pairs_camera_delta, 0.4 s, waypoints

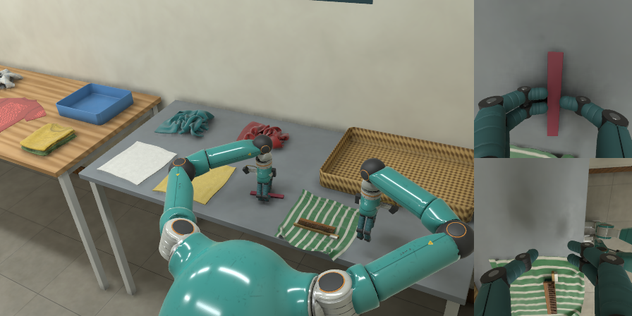R 413 228 1501, 10 82 57, -50 53 -68, 45, tips 0 -32 146, 12 30 147, -12 30 147. L 113 145 1815, 10 82 57, 32 -56 76, 15, tips 0 17 129, 12 -15 130, -12 -14 130. Base. Camera 1153, -10 -82 -56

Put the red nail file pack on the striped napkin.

R: position x=+0 y=+0 z=+0 thumb thumb_x=+0 thumb_y=+0 thumb_z=+0 index index_x=+0 index_y=+0 index_z=+0 middle middle_x=+0 middle_y=-1 middle_z=+0 | L: position x=-3 y=-23 z=-15 rotation rx=+0.1 ry=+0.0 rz=+0.0 grip=-15 thumb thumb_x=+0 thumb_y=-3 thumb_z=-2 index index_x=+0 index_y=+2 index_z=-1 middle middle_x=+0 middle_y=+2 middle_z=-1
